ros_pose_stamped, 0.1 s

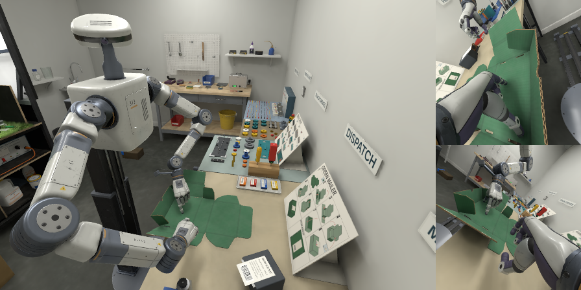R 376 -235 91, 0 38 -93, 1 93 38, 29, tips 17 17 107, 16 77 108, 6 44 74, -10 40 66, -21 39 60. L 263 14 11, 9 -1 -100, -47 88 -5, 76, tips 15 18 119, 16 -102 125, 6 -44 74, -10 -40 66, -21 -39 60. Base. Camera 592 -765 812, -15 87 -47, 98 17 1
right_pose: {position: {x: 0.3760, y: -0.2346, z: 0.0914}, orientation: {x: 0.006, y: 0.981, z: 0.192, w: 0.001}}
right_gripper: {position: 0.0291}
right_thumb: {thumb_x: 0.0166, thumb_y: 0.0166, thumb_z: 0.1068}
right_index: {index_x: 0.0161, index_y: 0.0773, index_z: 0.1077}
right_middle: {middle_x: 0.0060, middle_y: 0.0439, middle_z: 0.0743}
right_ring: {ring_x: -0.0101, ring_y: 0.0402, ring_z: 0.0660}
right_little: {little_x: -0.0214, little_y: 0.0393, little_z: 0.0598}
left_pose: {position: {x: 0.2626, y: 0.0142, z: 0.0112}, orientation: {x: -0.241, y: 0.970, z: -0.017, w: 0.040}}
left_gripper: {position: 0.0762}
left_thumb: {thumb_x: 0.0146, thumb_y: 0.0184, thumb_z: 0.1191}
left_index: {index_x: 0.0156, index_y: -0.1018, index_z: 0.1251}
left_middle: {middle_x: 0.0064, middle_y: -0.0438, middle_z: 0.0739}
left_ring: {ring_x: -0.0097, ring_y: -0.0399, ring_z: 0.0661}
left_little: {little_x: -0.0213, little_y: -0.0389, little_z: 0.0598}
base: {forward: 0.0000, left: 0.0000, turn_left: 0.000}

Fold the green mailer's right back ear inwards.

right_pose: {position: {x: 0.4013, y: -0.2057, z: 0.0585}, orientation: {x: 0.006, y: 0.984, z: 0.176, w: 0.002}}
right_gripper: {position: 0.0288}
right_thumb: {thumb_x: 0.0167, thumb_y: 0.0166, thumb_z: 0.1068}
right_index: {index_x: 0.0162, index_y: 0.0775, index_z: 0.1078}
right_middle: {middle_x: 0.0060, middle_y: 0.0439, middle_z: 0.0737}
right_little: {little_x: -0.0211, little_y: 0.0393, little_z: 0.0598}
left_pose: {position: {x: 0.2600, y: 0.0202, z: -0.0006}, orientation: {x: -0.244, y: 0.965, z: -0.023, w: 0.088}}
left_gripper: {position: 0.0616}
left_thumb: {thumb_x: 0.0184, thumb_y: 0.0167, thumb_z: 0.1203}
left_index: {index_x: 0.0183, index_y: -0.0922, index_z: 0.1277}
left_middle: {middle_x: 0.0064, middle_y: -0.0438, middle_z: 0.0746}
left_ring: {ring_x: -0.0098, ring_y: -0.0399, ring_z: 0.0662}
left_little: {little_x: -0.0205, little_y: -0.0389, little_z: 0.0590}
base: {forward: 0.0000, left: 0.0001, turn_left: 0.000}
